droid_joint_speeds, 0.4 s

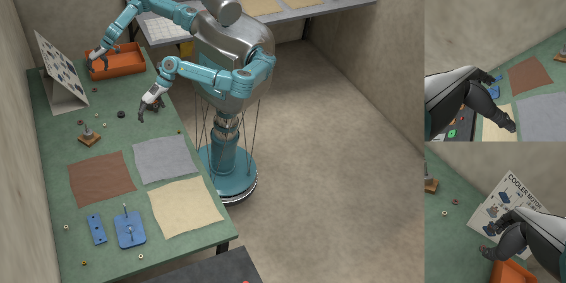R joints 101 86 -105 109 55 -60 62, 468 -492 181, 0 0 -100, 89 -46 0, 48, tips 15 15 124, 21 78 125, 4 78 125. L joints 116 26 -96 93 74 -78 69, 564 91 345, 0 0 -100, -100 0 0, 96, tips 15 12 123, 21 -106 124, 4 -106 125. Torso joints 344. Base. Camera 1272 1131 1512, -49 -47 -73, -72 69 3

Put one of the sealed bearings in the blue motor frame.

[-0.02, -0.16, -0.36, -0.51, -0.11, 0.34, 0.29, 0.50, 0.000, 0.000, 0.000, 0.000, 0.000, 0.000, 0.000, 0.000, 0.000, -0.01, 0.00, 0.00, 0.00, -0.01, 0.01, 0.00, 0.00, 0.000, 0.000, 0.000, 0.000, 0.000, 0.000, 0.000, 0.000, 0.000, 0.004, 0.000, 0.000, 0.000]
